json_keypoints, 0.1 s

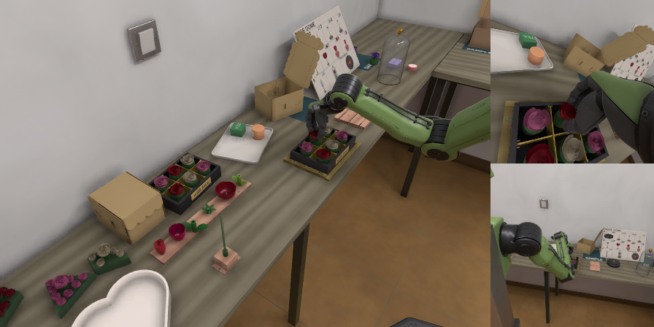R 525 -394 73, 0 -1 -100, 61 -79 0, 32, tips 15 23 124, 24 71 125, 6 69 125, -10 41 65. Base. Camera 384 555 723, 29 -72 -63, -94 -35 -4
{"arm": {"points": [524.9, -393.4, 193.1, 509.1, -373.3, 73.0, 540.8, -414.7, 73.3], "thumb": [14.9, 22.9, 124.4], "index": [23.7, 70.9, 125.4], "middle": [6.5, 69.1, 125.4], "ring": [-10.2, 40.7, 64.5]}, "base": [0.0, 0.0, 0.000]}

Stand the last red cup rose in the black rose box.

{"arm": {"points": [524.6, -394.4, 180.6, 509.9, -374.7, 60.6, 540.0, -413.6, 60.6], "thumb": [15.0, 24.5, 124.3], "index": [23.7, 70.2, 125.3], "middle": [6.4, 67.6, 124.2], "ring": [-10.2, 40.7, 64.6]}}
